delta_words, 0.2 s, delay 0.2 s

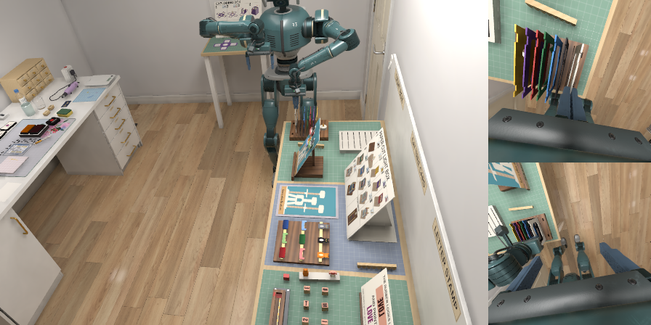R -31 876 1765, 0 100 0, -98 0 17, 110. L 137 1124 1744, -1 100 -6, -99 1 17, 2. Base. Camera 1283, -9 65 76, 99 13 0

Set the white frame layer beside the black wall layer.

R right 0 L right 3 down 6 near 3 open 1 B500500500
